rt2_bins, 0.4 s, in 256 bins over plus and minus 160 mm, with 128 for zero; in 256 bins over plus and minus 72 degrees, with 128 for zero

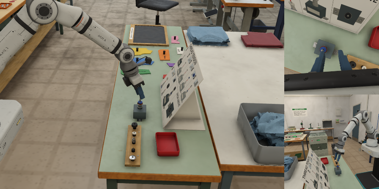R 672 279 136, 32 13 -94, 42 -91 1, 33. Base. Camera 682 -992 877, 0 86 -50, 100 2 3

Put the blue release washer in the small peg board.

0 130 147 102 128 128 131 180 128 128 128
